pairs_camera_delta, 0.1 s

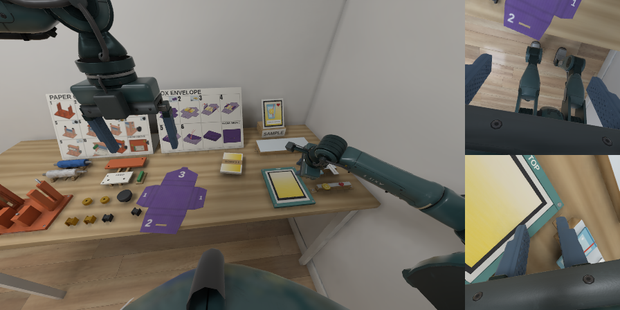R 262 53 608, 2 33 95, 25 -92 31, 32. L -182 -23 319, 0 77 64, 99 -7 9, 110. Base. Camera 501, 0 -77 -64

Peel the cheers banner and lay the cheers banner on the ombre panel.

R: position x=+33 y=-8 z=+7 rotation rx=-5.4 ry=+7.4 rz=+11.3 | L: position x=+0 y=+0 z=+0 | base forward=+0 left=+0 turn_left=+0.0
